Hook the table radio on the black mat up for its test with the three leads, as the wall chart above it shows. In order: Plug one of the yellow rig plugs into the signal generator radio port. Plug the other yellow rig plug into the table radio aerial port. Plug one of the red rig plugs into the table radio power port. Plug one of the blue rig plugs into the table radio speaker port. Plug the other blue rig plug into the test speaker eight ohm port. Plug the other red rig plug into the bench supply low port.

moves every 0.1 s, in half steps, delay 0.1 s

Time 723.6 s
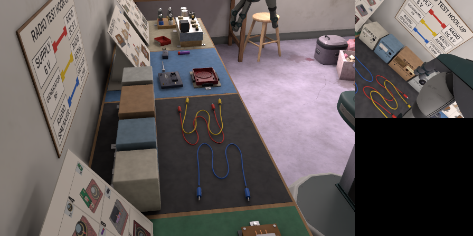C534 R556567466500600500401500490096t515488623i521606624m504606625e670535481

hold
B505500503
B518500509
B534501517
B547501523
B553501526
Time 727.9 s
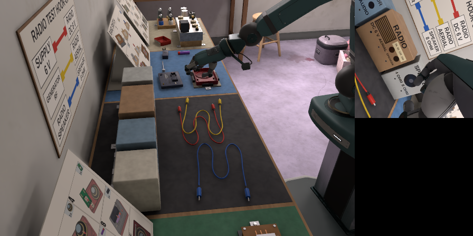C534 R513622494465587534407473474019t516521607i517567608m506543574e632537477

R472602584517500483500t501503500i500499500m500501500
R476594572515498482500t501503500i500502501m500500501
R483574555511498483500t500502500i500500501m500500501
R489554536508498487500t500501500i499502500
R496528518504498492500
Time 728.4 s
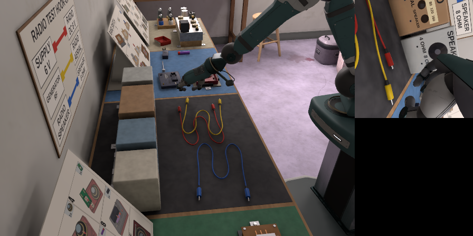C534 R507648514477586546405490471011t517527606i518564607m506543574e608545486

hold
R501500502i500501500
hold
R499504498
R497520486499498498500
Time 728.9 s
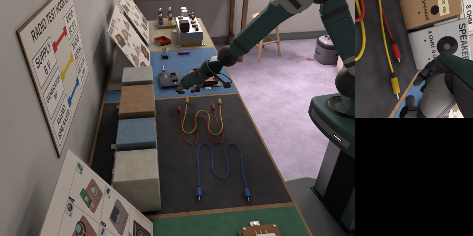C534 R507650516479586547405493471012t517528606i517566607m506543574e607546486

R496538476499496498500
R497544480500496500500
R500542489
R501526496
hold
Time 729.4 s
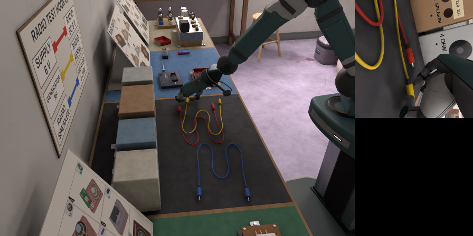C534 R506658512478586546405493468012t517528606i517567607m506543574e602549486

hold
hold
Rt502504501i501495500
R498506501
hold
Ri500495500
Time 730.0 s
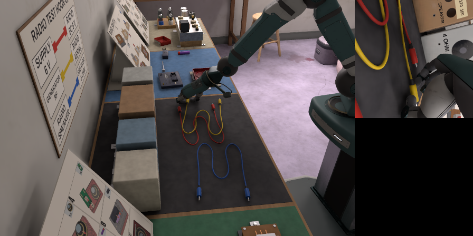C534 R507659512478586546405493468009t516529606i518563608m506543574e602549486

Ri500495500
Rt501500500
Rt501498500i500495500
hold
Ri500495501
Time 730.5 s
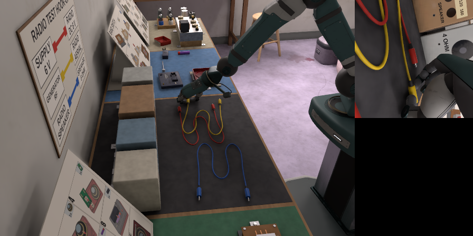C534 R506659512478586546405493468007t516529606i518558608m506543574e602549486

hold
R502508499i500495500
R502506499i501495500
R502490495t502508497i502492495m500500499
R502470487501496497500t502517493i503485489m500500497
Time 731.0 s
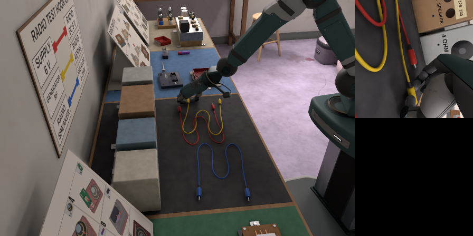C534 R506659511478586546405493468004t517529606i519553608m506543574e602549486

R496450465509484497500t502519491i503485488
R494446445517474494500t501514493i502487491m500500497
R491452431522464490500t501508495i501490493m500500497
R491462425525460487500t501506495i501491493m500500497
R489472421526458483500i501490493m500500497
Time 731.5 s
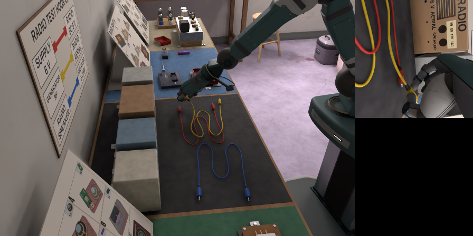C534 R504646498472580552416505446001t518533606i521555609m506543569e609544480

R489478421525458481500m500500497
R489482421524458479500m500500497
R490484423522456478500m500500497
R489488426521456476500t500506495
R488492428521456474500t500509493i503487491m500501498
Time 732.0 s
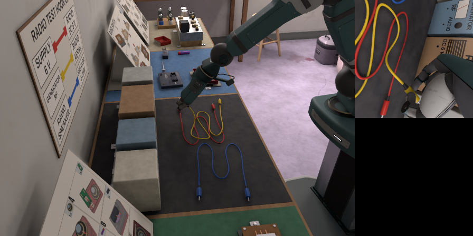C534 R502642481465575556442531424001t519533607i519555608m506543565e609544476

R486494429521456474500t500511492i503485489
R486496431519456474500t500513491i504483488m500501499
R487498432519456474500t501516489i505481486m500501499
R487500437519458474500t501518487i504480484
R484504442517460475500
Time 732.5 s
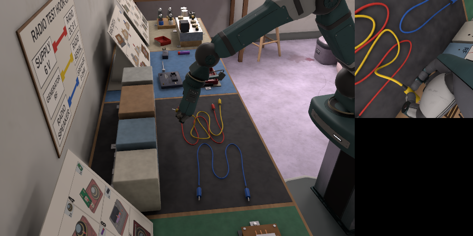C534 R498640464460573555485554417001t518533607i519555608m506545563e601549470

R483506451514464478500i505480485
R484510465509474484500i504481486
R486510477507482489500t501519484i503483489
R492508490t502520487i503485491
Rt502519489
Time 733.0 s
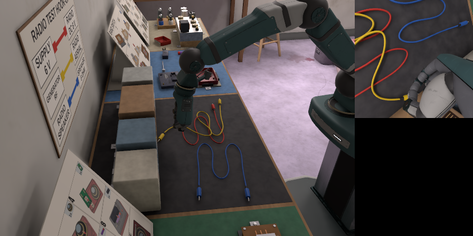C534 R494642454458575552514562423000t519538603i520548603m506545562e592557464

Rt502519490i503485490
Rt503520488i504484489
R500500500500500500500i504484488
Rt503520487
Rt502515490i503488491m500501499
Rt501511492i502492493m500501497
Rt501507495i502495496
Rt500504497i501498498
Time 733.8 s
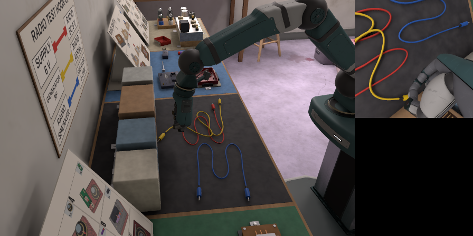C534 R494643454458574552514562423000t518539605i520548606m506546561e591558464

R500496500t501501498i501500499m500501499
R504482501499504503500t500496500i500507501m500500502
R507468502496510508500t500489501i499516503m500498508
R506470504489524518500t499487501i498521503m500496511
R503484503480538528500t499487503i497516502m500498511
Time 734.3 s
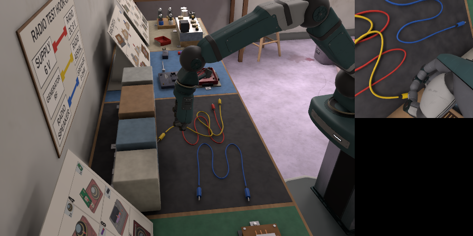C534 R495638454458574552508561421004t518532605i520559607m506545564e595554465

R501492502473546537500t500493501i498508500m500499507
R501494502468546543500t500498500i499502500m500501504
R499496503463546545500i499499500
R499498503459542546500t500501500
R499502503456540545500t500501500m500500501
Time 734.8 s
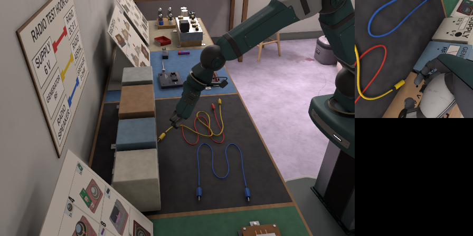C534 R494636455453573550457531415018t517524606i517570608m506544574e606546468

R499502504454536544500
R499504504451534542500i500499500
R498504505447530542500
R498506505444528539500t500501500
R496508506440526536500
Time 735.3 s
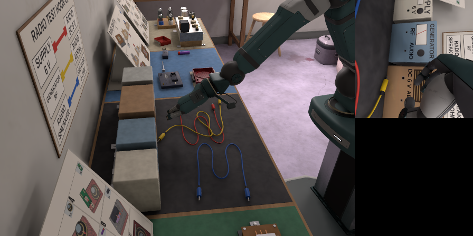C534 R494637455441572536432480429016t517525606i517569608m506543574e608545469

R496510508438522530500
R494512508435520527500
R493512509431516522500
R493514509429514516500
R493516511429512510500
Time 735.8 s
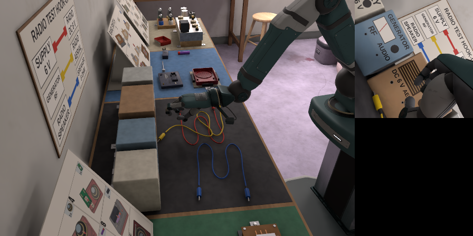C534 R492639456427568508433432470015t517525606i517569608m506543574e600550470

R491516511429510503500
R489516512429510497500
R491518510428510489500
R491518510430510482500
R491518510433512477500
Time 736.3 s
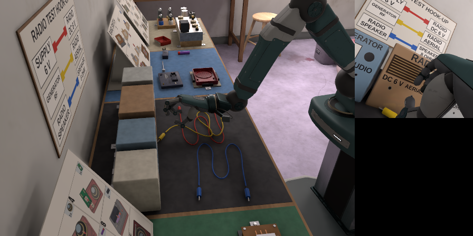C534 R490643457427562470432433528015t517525606i517569608m506543574e592556472

R491518510434514470500
R490518508439516464500
R492518507447516463500
R496518506456516465500
R496518506467514471500
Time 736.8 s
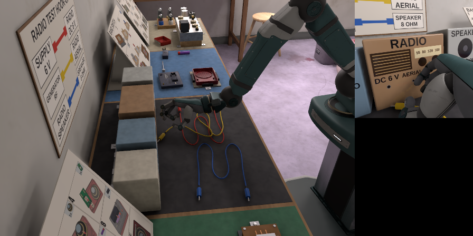C534 R488648458438557446425479563015t517525606i517569608m506543574e594555473

R498516505481510481500
R499510504492504490500
hold
R500500500500500500500
R500500500
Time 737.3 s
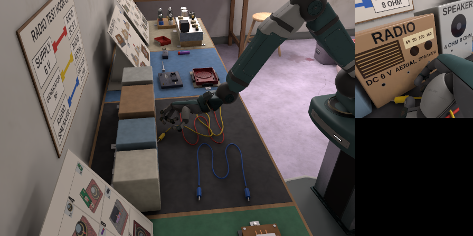C534 R488651458442557442428496569015t517525606i517569608m506543574e594554473

hold
R498504501
R488518502
R482534504
R486540503
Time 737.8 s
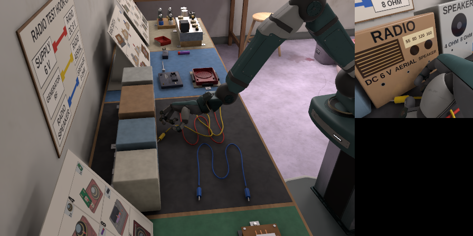C534 R486653458442557442428496569015t517525606i517569608m506543574e590557473

R494536502
R499522503
hold
hold
Rt500504500i501495500
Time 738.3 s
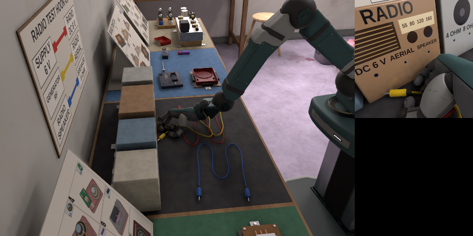C534 R485659459442557443428496569015t517525606i517569608m506543574e587560473

hold
Rt500504500i501495500
Rt500503500i500495500
Ri500495500
Rt500502500i501495500
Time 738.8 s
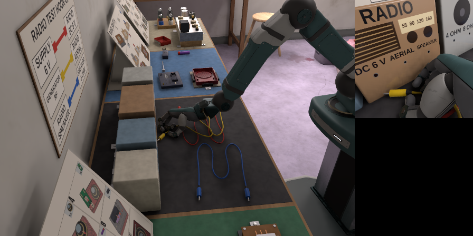C534 R485659459442558443428496569009t518529606i518563608m506543574e587560473

Rt500503500i501494500
Rt500504500i501495500
Rt500504500i501495500
Rt500504500i501495500
Rt500503500i500495499
